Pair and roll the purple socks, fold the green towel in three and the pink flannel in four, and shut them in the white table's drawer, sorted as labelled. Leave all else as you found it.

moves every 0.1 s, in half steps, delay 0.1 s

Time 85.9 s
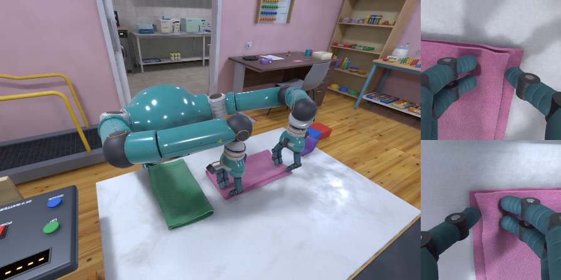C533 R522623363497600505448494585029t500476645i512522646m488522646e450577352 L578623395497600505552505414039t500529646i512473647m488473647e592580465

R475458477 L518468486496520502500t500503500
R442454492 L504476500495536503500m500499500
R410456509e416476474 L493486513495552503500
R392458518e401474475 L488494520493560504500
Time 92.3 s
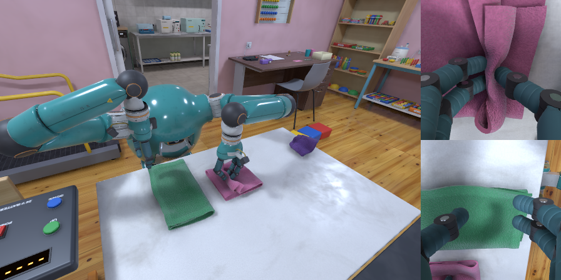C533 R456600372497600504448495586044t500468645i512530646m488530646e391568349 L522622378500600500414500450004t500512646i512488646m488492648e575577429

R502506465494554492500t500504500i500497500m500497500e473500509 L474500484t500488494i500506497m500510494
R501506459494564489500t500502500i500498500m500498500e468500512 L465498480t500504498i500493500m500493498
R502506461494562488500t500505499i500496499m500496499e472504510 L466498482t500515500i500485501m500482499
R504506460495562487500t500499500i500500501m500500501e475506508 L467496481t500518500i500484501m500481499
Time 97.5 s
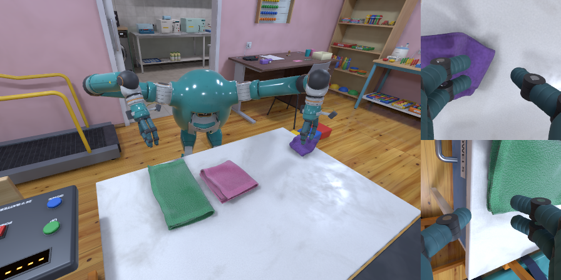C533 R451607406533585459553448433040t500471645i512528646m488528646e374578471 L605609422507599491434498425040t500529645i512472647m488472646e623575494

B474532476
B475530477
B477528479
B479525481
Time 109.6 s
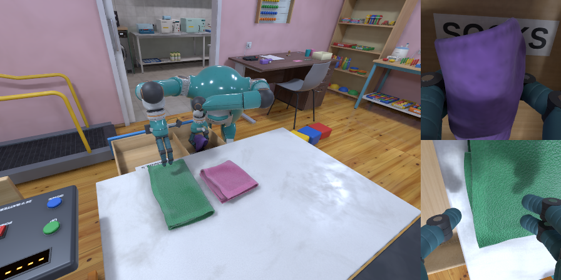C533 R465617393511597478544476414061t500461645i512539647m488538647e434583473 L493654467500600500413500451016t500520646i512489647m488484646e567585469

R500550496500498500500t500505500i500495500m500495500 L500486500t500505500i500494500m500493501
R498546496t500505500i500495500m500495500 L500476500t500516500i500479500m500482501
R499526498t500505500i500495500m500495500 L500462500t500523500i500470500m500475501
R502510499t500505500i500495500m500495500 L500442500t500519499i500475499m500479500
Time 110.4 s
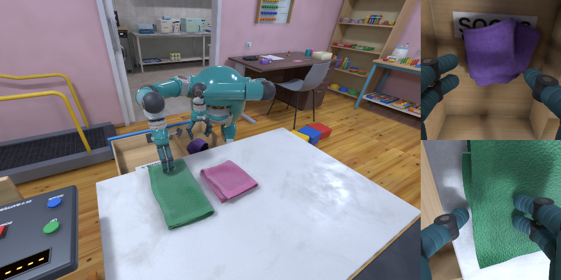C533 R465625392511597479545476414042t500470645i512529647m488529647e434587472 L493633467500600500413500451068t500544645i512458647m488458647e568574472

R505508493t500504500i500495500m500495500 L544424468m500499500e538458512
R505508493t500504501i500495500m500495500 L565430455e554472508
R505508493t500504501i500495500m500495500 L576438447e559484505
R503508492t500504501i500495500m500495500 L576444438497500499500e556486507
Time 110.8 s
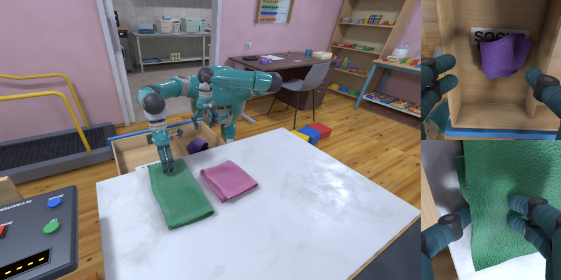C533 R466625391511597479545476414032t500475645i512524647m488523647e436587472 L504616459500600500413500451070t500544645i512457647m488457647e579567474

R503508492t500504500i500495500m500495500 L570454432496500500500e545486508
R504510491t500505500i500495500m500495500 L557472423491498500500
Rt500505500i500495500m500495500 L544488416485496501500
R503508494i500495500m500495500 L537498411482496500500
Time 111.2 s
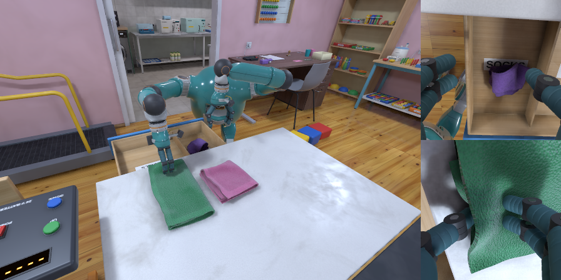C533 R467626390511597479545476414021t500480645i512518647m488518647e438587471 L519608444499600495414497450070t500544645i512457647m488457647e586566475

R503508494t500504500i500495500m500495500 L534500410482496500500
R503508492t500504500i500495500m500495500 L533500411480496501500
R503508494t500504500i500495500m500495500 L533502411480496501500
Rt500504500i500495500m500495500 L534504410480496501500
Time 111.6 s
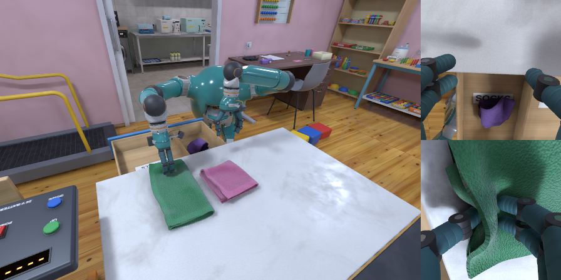C533 R467626388512597478545475414013t500484645i512514647m488513647e440587471 L527607424499598481415489448070t500544645i512457647m488457647e588568474

R501506497t500503500i500495500m500495500 L533502411480498501500
R496486502500500500500t500500499i500494500m500494500 L531502412483498502500
R490460507497498499500t500500499i500493499m500493499e485478510 L526506416485496501500
R478436514494498497500i500493499m500492499e467468519 L516512426487496500500
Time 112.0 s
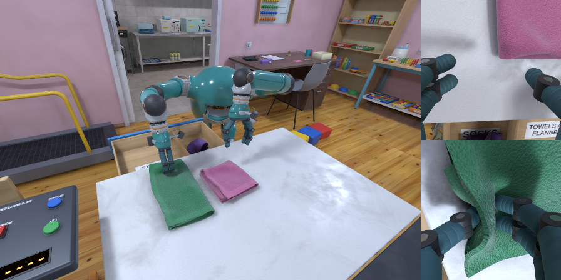C533 R467623388512597478545475414011t500483646i512511648m488511648e438585471 L534608404498595469416482448070t500544645i512457647m488457647e586571473

R465418518487498493500i500493499m500492499e448466525 L503518436491498500500
R457408522484498490500t500501500i500493499m500492499 L491524444
R451406523484498490500i500492499 L486530451498500501500
R448406525484498490500t500508498i500494497m500493497 L490518472
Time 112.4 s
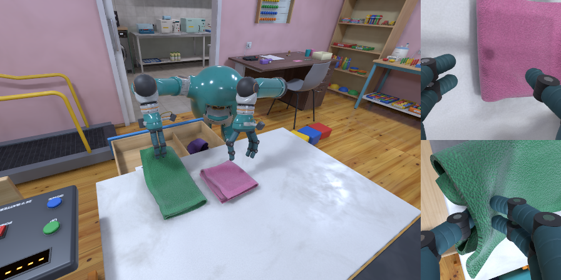C533 R459605392517593468545464418009t500480646i512506648m488506648e426578478 L534613390499593464417479448070t500544645i512457647m488457647e574575471

R448410529484498490500t500515495i500490495m500489494
R446418535487498493500t500520492i500486492m500485492 L500498500
R441422538488500495500i500486493
R441428538488500495500t500517493
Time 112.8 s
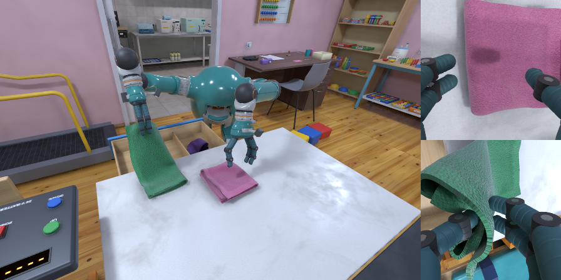C533 R447586399523588459543452423005t500483646i512505648m488505648e416573486 L534614388498593464417479448070t500544645i512457647m488457647e573576471

R443432538489500492500e462478540
R453456531493500495500
R465486520495500498500
R483528507
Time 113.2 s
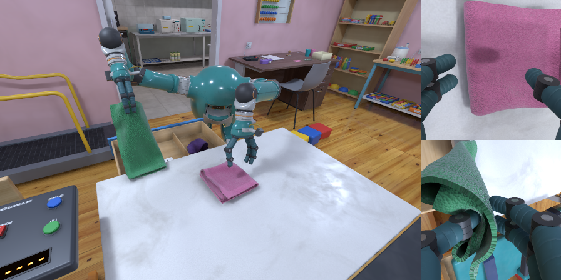C533 R436574405527584452541446427005t500483645i512505648m488505648e410570492 L534614388498593464417478448070t500544645i512457647m488457647e573576471

R496556497502500499500
R502572495503500501500
R503576494504500503500
R499576498505500502500
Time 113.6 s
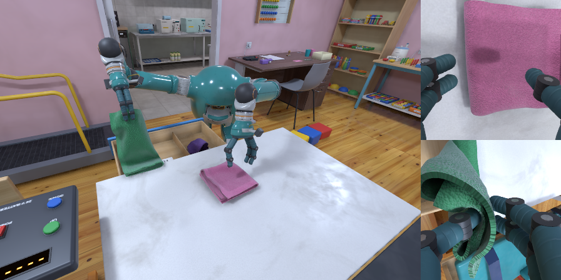C533 R435584406527584453541446427005t500483645i512505648m488505648e405576494 L534614388498593464417479448070t500544645i512457647m488457647e573576471

R497574506506498503500
R486572525510500506500
R478568541514500509500e472508533
R472566551515500508500
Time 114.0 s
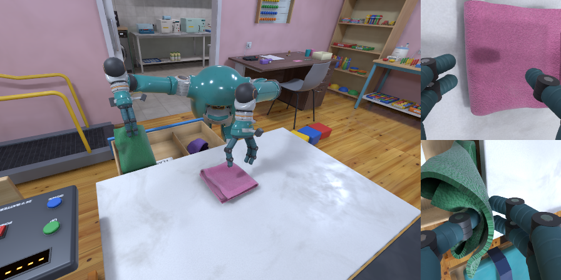C533 R433601408524587457543451424005t500483646i512505648m488505648e400582498 L534614388498593464417479448070t500544645i512457647m488457647e573576471

R470566554518500509500
R469566557518500509500
R469566557518500509500
R467566558518500509500
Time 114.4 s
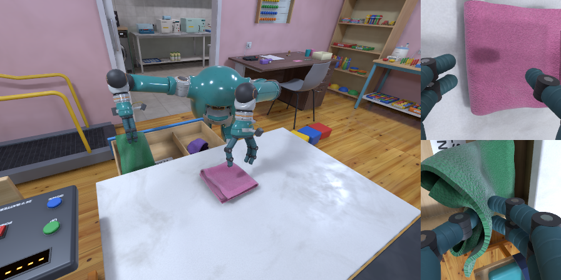C533 R426617422517594470546465418005t500483646i512505647m488505648e392584508 L534614388498593464417478448070t500544645i512457647m488457647e573576471

R469566557519500510500
R470566554519500510500
R470564551519500510500
R474560545522500511500
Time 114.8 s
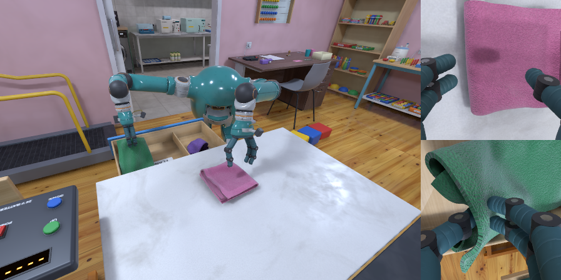C533 R418632434510598483548480414005t500482646i512505647m488504647e388586515 L534614388498593464417478448070t500544645i512457647m488457647e573576471

R479556538523500513500
R483550532525500514500
R485546528527500513500
R486546525528500515500
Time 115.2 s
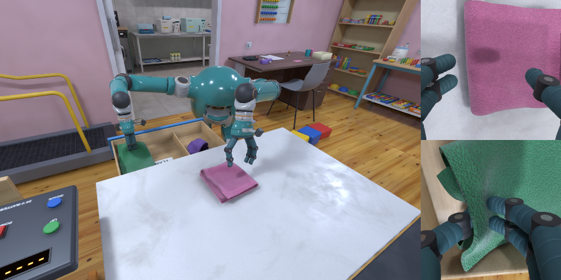C533 R414644443500600500549500413005t500482646i512504647m488504647e389588513 L534614388498593464417479448070t500544645i512457647m488457647e573576471

R487544523525500514500e513510473
R493526513516500510500
R497506504
hold
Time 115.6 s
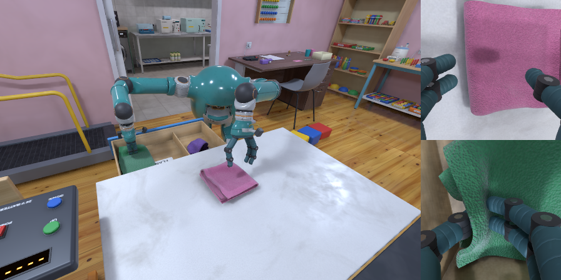C533 R411651447492599515548517414005t500482646i512504646m488503647e390590509 L534614388498593464417478448070t500544645i512457647m488457647e573576471

hold
R501498497m500488494 L500518500t500496500i500504500m500504500
R502496495t500510495i500499498m500498498 L501536497t500495500i500505500m500505500
R503490494t500494499i500518501m500517501 L501544497t500495500
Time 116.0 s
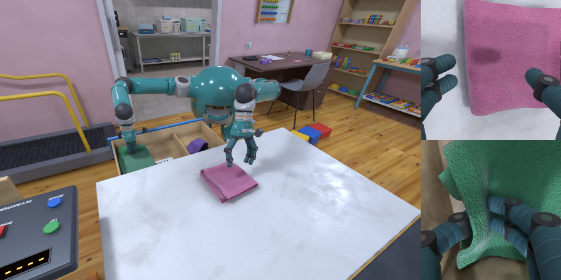C533 R411651447491598515548517414005t500482646i512504646m488503647e391590508 L534617388499593464417479448067t500543645i512458647m488458647e575578470

R504482495t500483499i500523500m500523500 L499540498t500495500i500505500m500505500
R503466496t500480500i500529500m500530500 L500530500t500495500i500505500m500505500
R502450499499500498500 L500522500t500495500i500505500m500505500
R498436505496500497500t500494500m500513500 L499510498t500495500i500505500m500505500
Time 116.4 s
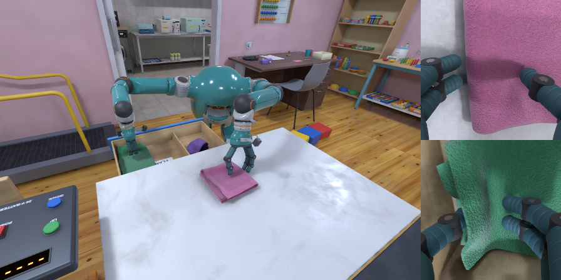C533 R412645446492599515548517414045t500466646i512528647m488528647e391588508 L534624387499593464417479448055t500537646i512464647m488464646e577581469

R495430516494500497500t500499500i500505500 L495510496t500495500i500505500m500505500
R488440542485500492500i500501500m500501500 L493510495t500495500i500505500
R478454570475500486500 L493510495t500495500i500505500m500504501
R473470591465500480500 L491508496t500495500i500506500m500504501
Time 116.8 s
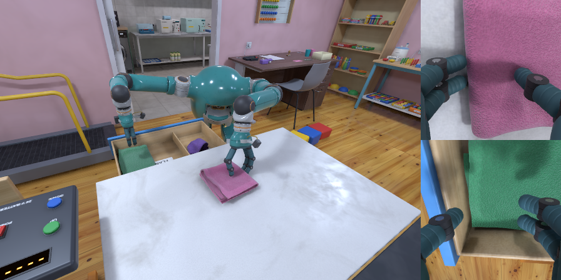C533 R411633450495600508549510413056t500463646i512536647m488536647e388585515 L533625387499593464417479448046t500532646i512469647m488468646e575581469

R471482601462500479500e481462693 L491508496t500495500i500506500m500504501
R469494602464500478500e501482693 L491510496t500495500i500506500m500504501
R468508600468500478500e520502681 L493510495t500495500i500506500m500504501
R468530586478500484500e529510643 L492510493t500495500i500506500m500504501
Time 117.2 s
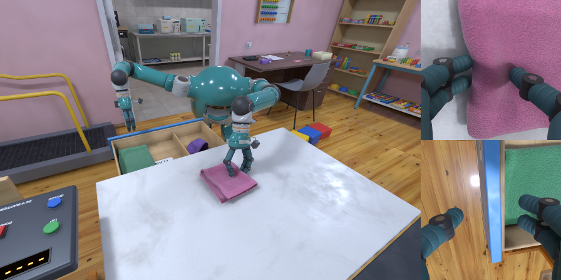C533 R404628471510598481548479415056t500463646i512536647m488536647e384578555 L532625386499593464417479448036t500527646i512475647m488472646e573581469

R470552568487500493500e528512598 L492510493t500494500i500506500m500504501
R477568543e518512556 L492510493t500494500i500506500m500504501
R488574520 L493510495t500494500i500506500m500504501
R496576502 L493510495t500494500i500506500m500504501
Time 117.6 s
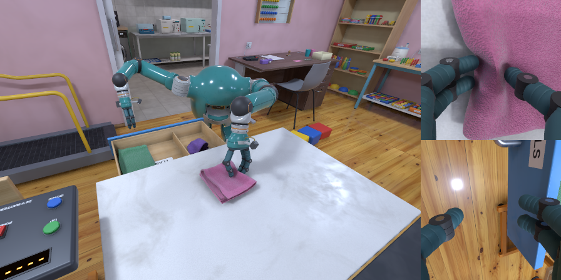C533 R398640487517594469546465418056t500463646i512536647m488536647e389580579 L531625385499593464417479448024t500521646i512482647m488477646e570582469

R503576492 L491510496t500494499i500506499m500505500
R504554491 L490510494t500493499i500506499m500505500
R502522495 L492512493t500493499i500507499m500505500
Lt500499499
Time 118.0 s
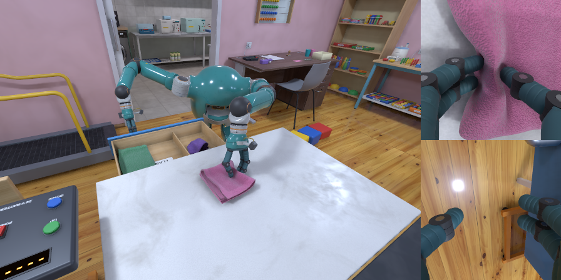C533 R399653486517594470546466418056t500463646i512536647m488536647e388580576 L530625384499593464417479448017t500517646i512485647m488480646e567582470

L495510498i500507499m500505500
L494494501500502500500i500502499
L491472509500504500500m500505500
L481446516496512497500t500499500m500506500
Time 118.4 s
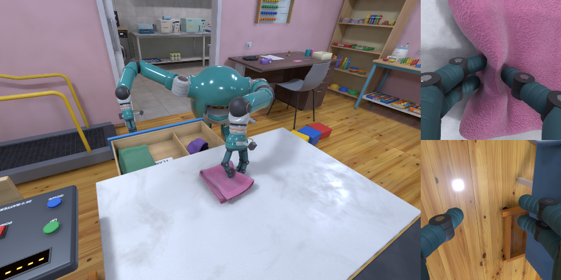C533 R399653485517594470546466418056t500463646i512536647m488536647e388580576 L529624384498593464417479449016t500519646i512487647m488483647e567581470

L469432523494522497500m500506500
L453428531493534495500m500506500
L442434539494542492500m500507499
L430444552497546490500t500498499m500508499
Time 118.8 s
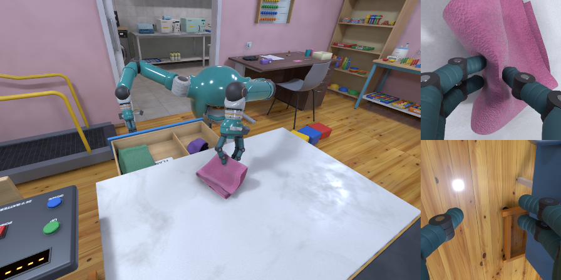C533 R399653486517594470546466418056t500463646i512536647m488536647e388580576 L521609390494592460408480468016t500520646i512487647m488487648e567573472

L418456563501552488500m500508499
L412464568501554488500m500508499
L411468571502554490500m500508499
L410470574502556490500m500509498
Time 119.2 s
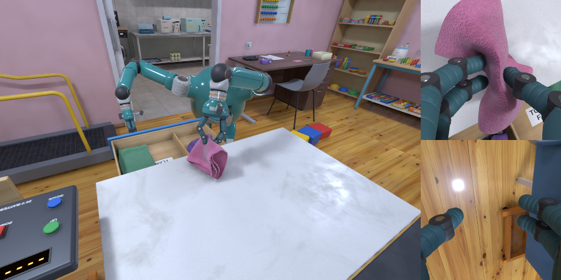C533 R399653485517594470546466418056t500463646i512536647m488536647e388580576 L505601402488592463401487501014t500521646i512487647m488491648e562569474

L412472573502554490500t500496499i500502500m500505498
L414482576500550491500t500492497i500505498m500507496
L415492580501546493500t500488496i500508497m500509495
L417500584501542493500t500487495i500508497m500510495
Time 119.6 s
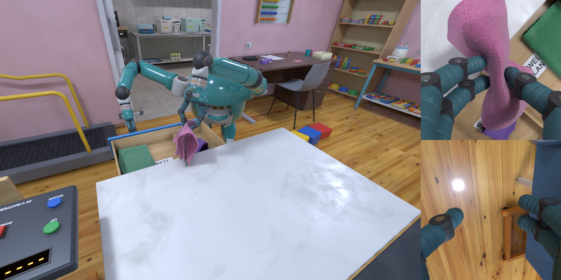C533 R399653485517594470546466418056t500463646i512536647m488536647e388580576 L485595418481594470409494540012t500521646i512488647m488493648e551565479

L415506585499540494500t500488496
L415508587499540494500
L416508586500538496500
L417510584500538496500
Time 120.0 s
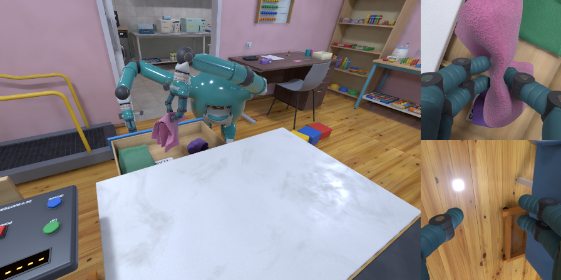C533 R399653485516594470546466418056t500463646i512536647m488536647e388580576 L463596440478595477428500569008t500518646i512491645m488493647e538565486

L421512582501538497500
L433524571502532499500
L448540556504524503500
L467560540507514505500
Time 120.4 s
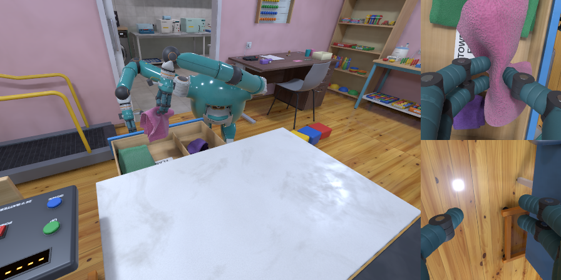C533 R399653486517594470546466418056t500463646i512536647m488536647e388580576 L447600456474595484448500585008t500518646i512492645m488493647e528568491

L482574525512506505500
L490580516514504506500
L491582514513502507500
L498578501513502507500
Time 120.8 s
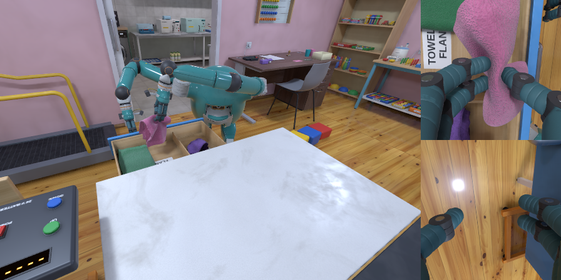C533 R399653485517594470546466418056t500463646i512536647m488536647e388580576 L443617463470595494453491588008t500519646i512492645m488494647e532578484

L508572485513502507500
L519566467513502507500
L526562455513502507500
L530560446513502507500
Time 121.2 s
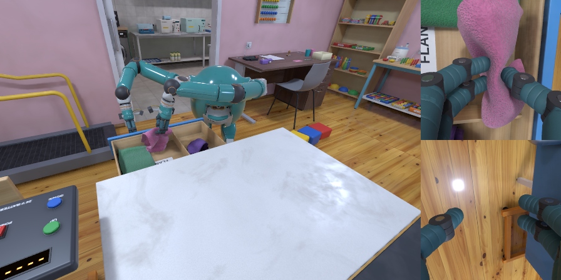C533 R399653485517594470546466418056t500463646i512536647m488536647e388580576 L444631460465594502454481587008t500519646i512492645m488494647e535586480

L530560446510502506500
L528554449506502503500
L524546456
L519540463498500501500
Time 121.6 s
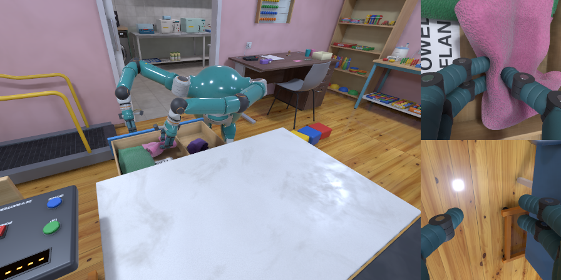C533 R399653485517594470546466418056t500463646i512536647m488536647e388580576 L451644448462592509456473586008t500519646i512492645m488494647e540596476

L518536466495498498500
L513524477
L506510490
L501500497499500498500
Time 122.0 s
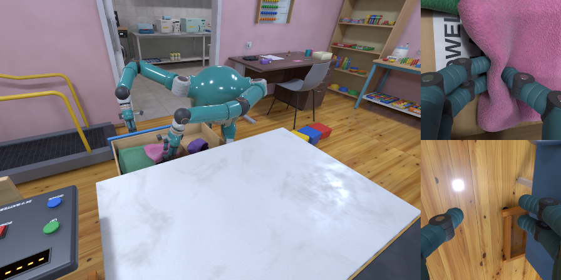C533 R399653485517594470546466418056t500463646i512536647m488536647e388580576 L455651441462592507456475586008t500519646i512492645m488494647e541600475

hold
hold
hold
hold
L497500504
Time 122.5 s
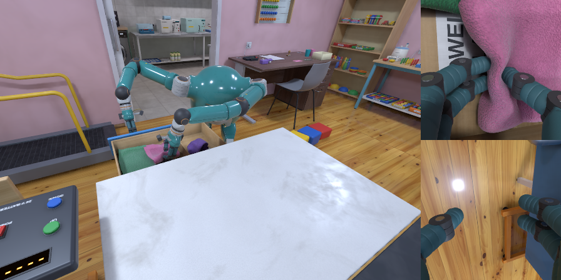C533 R399653485517594470546466418056t500463646i512536647m488536647e388580576 L455651441463593507455476586008t500519646i512492645m488494647e541600476

L497496506t500493497i500499500m500504498
L498490505t500504499i500487501m500488500
L501484506t500515500i500476502m500479500
L506474508t500518500i500475501m500474499
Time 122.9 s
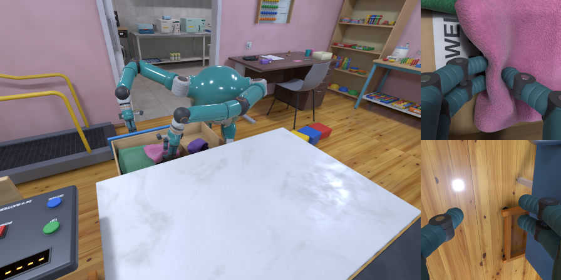C533 R399653485517594470546466418056t500463646i512536647m488536647e388580576 L455649442463593507455476586022t500523645i512482646m488485647e541599475

L509460509t500515500m500477499
L510440506t500507499m500487499
L507426505t500502500m500495500
L505412502
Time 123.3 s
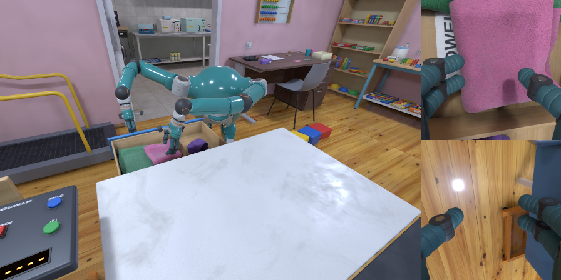C533 R399653485517594470546466418056t500463646i512536647m488536647e388580576 L456637444463593507455476586055t500537645i512465647m488464646e544592474

L502400499
L499392498
L499396498
L500434500
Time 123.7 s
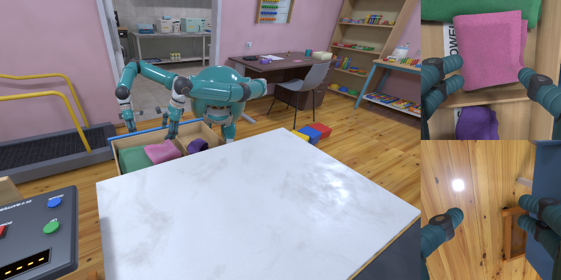C533 R399653485517594470546466418056t500463646i512536647m488536647e388580576 L457617443463592507455476586055t500537646i512464647m488464647e540583478

hold
L499500498
hold
hold
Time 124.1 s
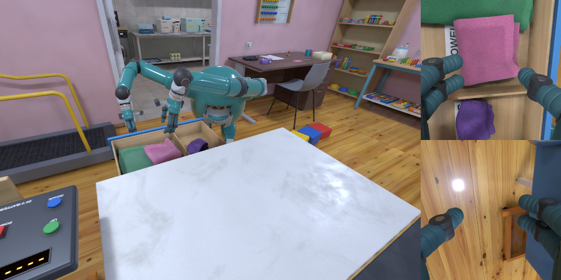C533 R399653485517594470546466418056t500463646i512536647m488536647e388580576 L457611443463593507455476586055t500537646i512464647m488464647e537578481

R504500491 L523498510
R510500481 L550496522e592498457
R515500477 L563496526
R514500475 L564496532
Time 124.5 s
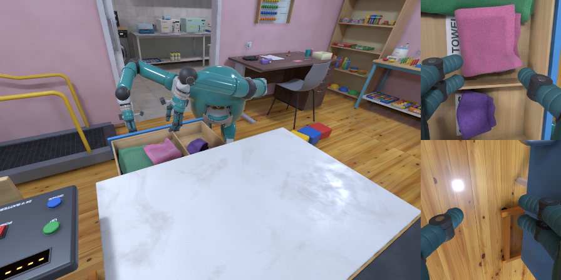C533 R401653482517594470546466418056t500463646i512536647m488536647e387580572 L465611447463593506455476586055t500537646i512464647m488464647e552577474

R519500463499500498500 L580494542
R528500449496500497500e485508454 L602490549
R541502427494500497500m500504500e482510435 L615490553
R550504411492500497500i500508501m500507500e483508414 L618492554501502497500
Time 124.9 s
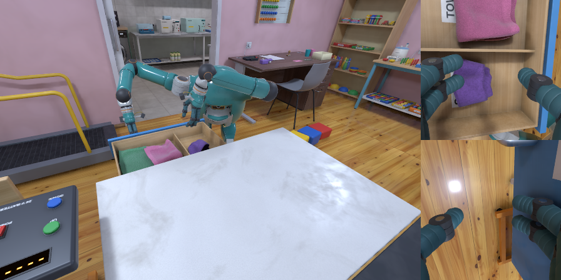C533 R404653475518593468545464419049t500463646i512529646m488529646e385580567 L482609457462592506455476586055t500537646i512464647m488464647e570578470

R553504403491500496500i500510501m500509501 L620492548499502489500
R555504402491498496500i500511501m500511501 L620490544498502479500
R555504402491498496500i500512501m500512501 L620490537496500471500
R557502401490500494500i500513500m500513500 L623490533495500464500e560462529
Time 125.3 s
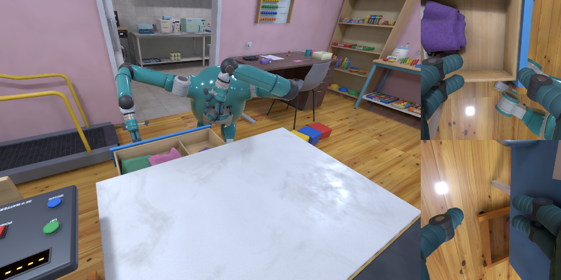C533 R417654453522590462544456422051t500463646i512530647m488530647e382582545 L512607468475597504453485587055t500537646i512464647m488464647e597575474

R557502401488500495500i500513500m500513500 L624490530495500460500
R556500399488500495500i500513500 L619490529496500462500
R557498398488500495500m500512500 L577494518498502474500
R557496398488500495500i500512500m500512500 L528498506499502489500
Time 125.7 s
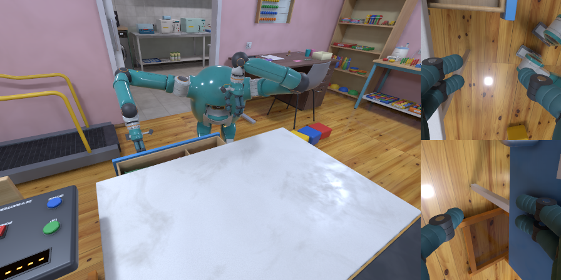C533 R428656433525586455542448425053t500463646i512533647m488533647e384585526 L536605474499600500451500587055t500537646i512464647m488464647e608569479

R556496399488498495500i500513500m500512500
R557496401488498495500m500513500e534512417
R551494408488500495500i500513500e534510426
R546494420488500495500e533510438 L502500499
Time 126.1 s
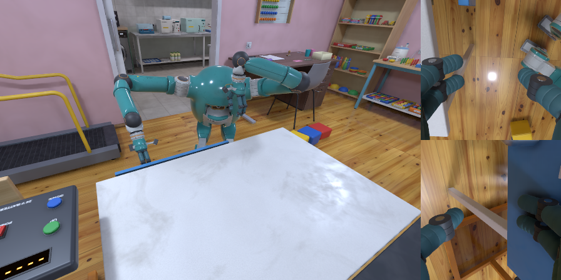C533 R439656414529581449540442429056t500463646i512536647m488536647e391588509 L536605474500600500451500587055t500537646i512464647m488464647e607569479

R538494435491500496500
R531494448494500497500
R528492454494500497500
R525492458494498497500i500510500m500509500
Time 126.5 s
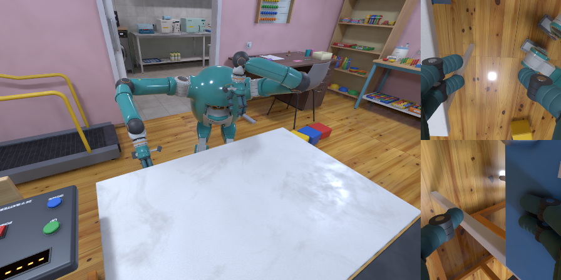C533 R444657404531578446538438432056t500463646i512535646m488536646e395590501 L536605474500600500451500587055t500537646i512464647m488464647e607569479

R518492470495498498500i500511501
R516496474
Ri500515501m500515501
Ri500517501m500516501
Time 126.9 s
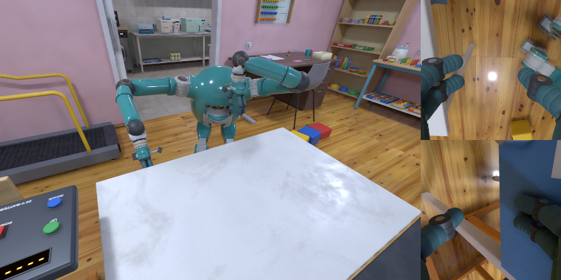C533 R445657403532575443537434434051t500463646i512531646m488531646e395591501 L536605475500600500451500587055t500537646i512464647m488464647e607569479

Rm500517501
Ri500519501m500518501
Rm500519501 L502502495
Ri500520501m500520501 L503504492
Ri500521501m500521501
Ri500522501m500522501
